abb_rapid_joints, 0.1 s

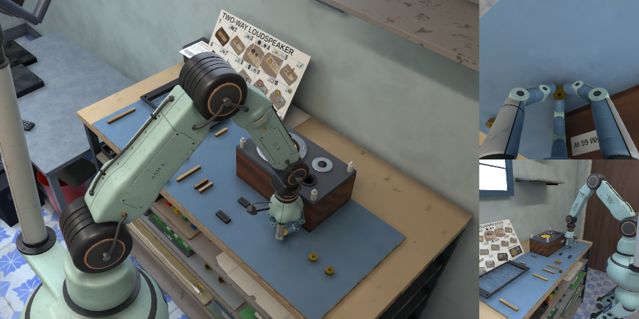R joints 14 35 112 4 26 -47, 430 -111 26, 0 0 -100, 87 50 0, 16, tips 0 -15 146, 14 8 146, -15 9 146. Torso joints 288. Base. Camera -233 -644 1115, 49 52 -70, 73 -68 0
MoveAbsJ [13.8,34.6,112.2,3.8,26.2,-47.0], vmax, fine, tool0;
g_MoveTo 16.4;
Set_thumb [0.0,-14.6,145.8];
Set_index [14.0,7.9,145.7];
Set_middle [-15.4,9.1,145.9];
Set_torso [287.8];
Set_base [0.0,0.0,0.0];

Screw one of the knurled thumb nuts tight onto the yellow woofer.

MoveAbsJ [13.8,32.8,112.5,3.7,27.6,-46.8], vmax, fine, tool0;
g_MoveTo 1.6;
Set_thumb [0.0,-4.9,141.0];
Set_index [2.4,1.3,139.2];
Set_middle [-2.3,1.4,138.6];
